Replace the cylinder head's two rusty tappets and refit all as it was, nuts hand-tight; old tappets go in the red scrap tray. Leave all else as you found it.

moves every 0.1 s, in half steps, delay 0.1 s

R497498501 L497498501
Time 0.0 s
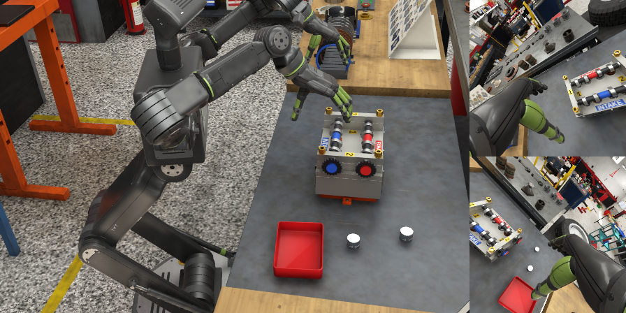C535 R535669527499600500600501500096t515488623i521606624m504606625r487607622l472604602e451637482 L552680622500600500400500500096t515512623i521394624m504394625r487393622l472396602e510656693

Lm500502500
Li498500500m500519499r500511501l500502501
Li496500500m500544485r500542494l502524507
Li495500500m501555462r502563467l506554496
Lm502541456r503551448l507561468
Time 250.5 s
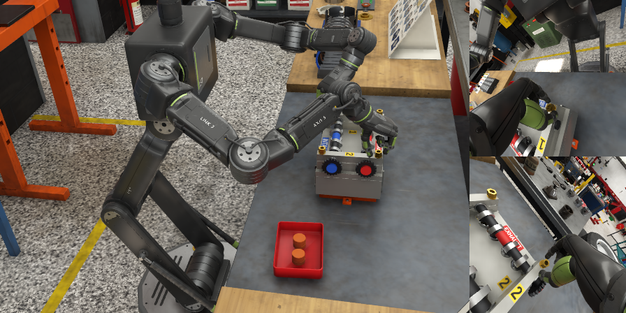C535 R578716555500600500599500515015t514526625i515569625m507543571r490541563l479540557e492685509 L554716616500600500585500553011t520470623i515434624m506455563r490457556l478458551e533686682

Rm500500502r500500502 Lt497503501m500500506r500502506l501502505
Rr500500502 Lt496502501m500501504r500501505l500502504
Rr500500502l500500501 Lt497501500m500500506r500501503l501502504
Lt498501500r500502503l500501505
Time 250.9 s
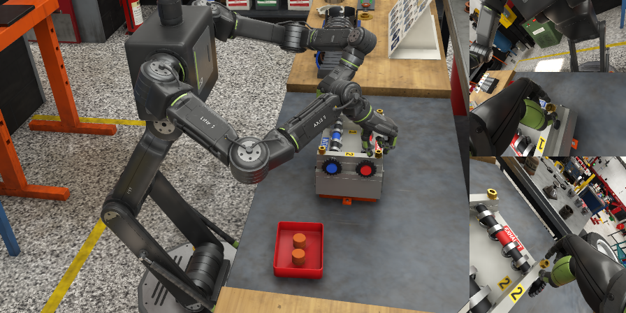C535 R578716555500600500599500515014t515526624i515568625m507543573r490541565l478540558e492685509 L555716616500600500585500553014t516473624i515433625m506456568r490459561l478460555e533686682

Lm500500505r500502503
R499498502l501499501 Lr500501503
hold
Lr500499501
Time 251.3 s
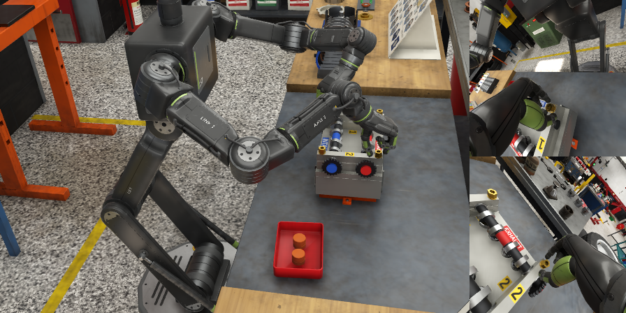C535 R578716555500600500599500515014t515526624i515568625m507543574r490541566l479539559e492685509 L554716616500600500585500553014t515474624i515433625m506457574r490461564l478461559e533686682

Lr500499501
Lr500499501
R496490500 L497488501500498500500
R494468500 L497466503500496500500e505478508
R476444495t500493500i499506500 L493444512500484500500t500507500i500493500e505462530
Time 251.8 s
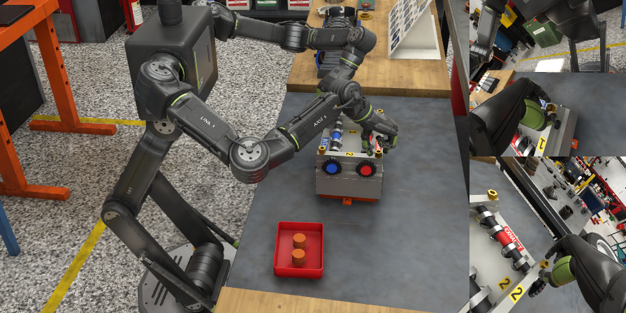C535 R578714555500600500599500515014t515526624i515568625m507543574r490540566l479539560e492684509 L554713616500600500584500554014t515474624i515433625m506457574r490460566l478461560e534684683

R441426486 L488430532500458500500e492466564
R408424477i500505500 L481426548500434500500
R386428473 L478434556500420500500
R378438472 L477444558500416500500
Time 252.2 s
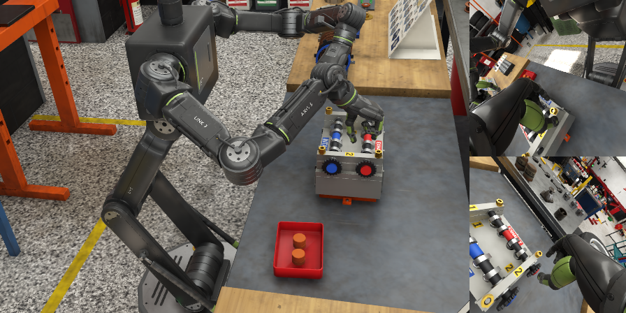C535 R561699550500600500599500515024t515520624i515574625m507543574r490540566l479539560e484679499 L551699625500600500553500585024t515480624i515426626m506457574r490460566l478461560e529678701

R379446470 L479448560499420502500
R391458470 L480456557499434502500
R418476479 L484472547500458500500
R449492487 L489486534500478500500
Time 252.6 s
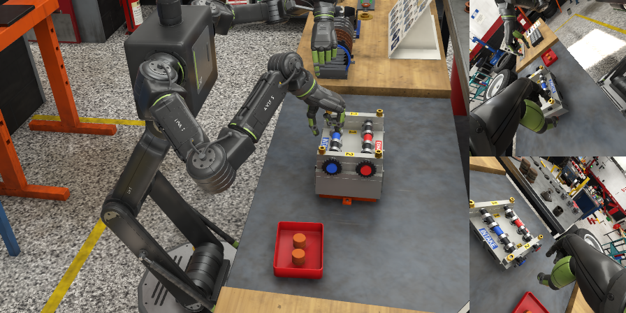C535 R538690545501600500599499515024t515520624i515574625m507543574r490540566l479539560e469675489 L547690637501600500508500600025t515481624i515426626m506457574r490460566l478461560e518674719

R477498493
hold
hold
L497498501
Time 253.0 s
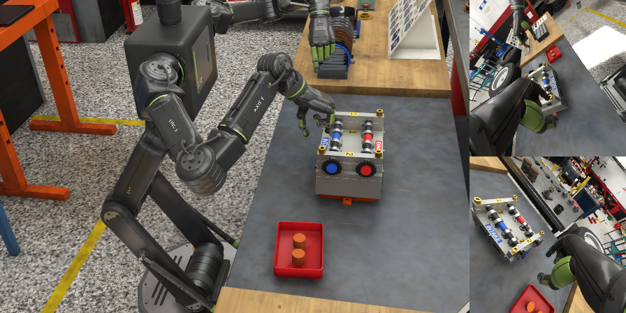C535 R536690544500600500599500515024t515520624i515574625m507543574r490540566l479539560e467674487 L547690639500600500504500600025t515481624i515426626m506457574r490460566l478461560e516673721

R496498500
hold
hold
hold
